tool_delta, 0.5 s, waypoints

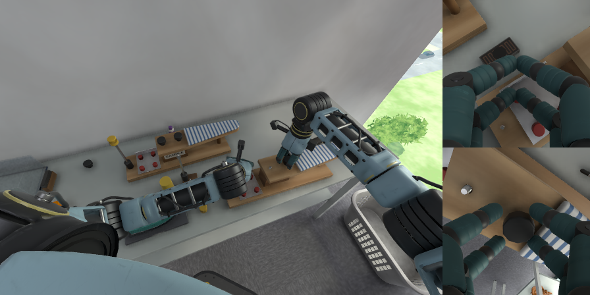R 224 537 371, 0 100 -2, 64 1 77, 23, tips 19 -20 131, 19 20 131, -19 20 131, -19 -20 130. L 62 556 357, 19 74 65, 96 0 -27, 0, tips 19 7 130, 19 -6 130, -19 -7 130, -19 6 130. Base. Head 23 52. Camera 1469, 0 79 62, 100 0 0

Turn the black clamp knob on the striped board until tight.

R501501499500500355501t500500500i500500500m500500500r500500500 L500500500500500500500t500498499i500503499m500504499r500497499
